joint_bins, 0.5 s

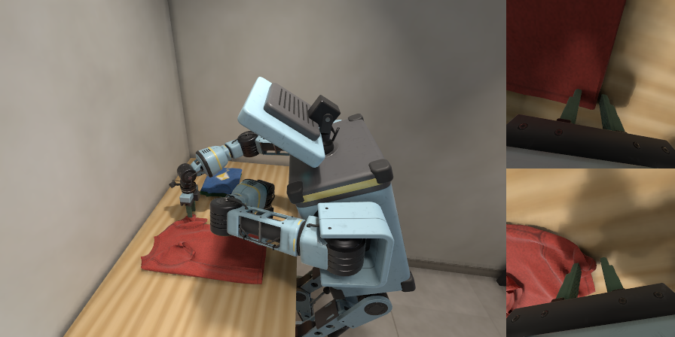R joints 102 25 -96 62 -92 74 38, 613 -193 812, 0 6 -100, 0 -100 -6, 35. L joints 105 -17 -112 93 -98 74 113, 275 -141 801, 0 5 -100, 1 -100 -5, 33. Torso joints 432. Base. Camera 205 697 1650, 11 -84 -54, -99 -14 1

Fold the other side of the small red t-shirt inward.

125 127 127 124 128 125 126 82 119 129 129 125 121 132 127 76 129 128 128 128
